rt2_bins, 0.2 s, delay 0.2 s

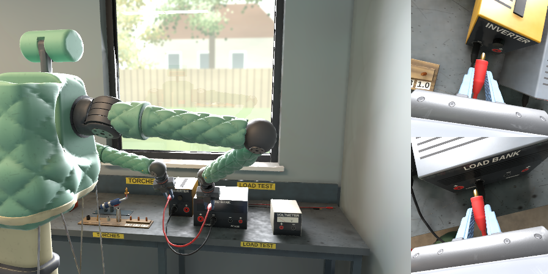R 563 -487 155, 45 7 -89, 14 -99 0, 21. L 635 -234 154, 48 -8 -88, 20 -96 20, 21. Base. Camera -909 -941 762, 94 30 -16, 31 -95 0

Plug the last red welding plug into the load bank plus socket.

0 128 128 127 128 128 128 255 128 127 127 128 128 128 255 128 128 128
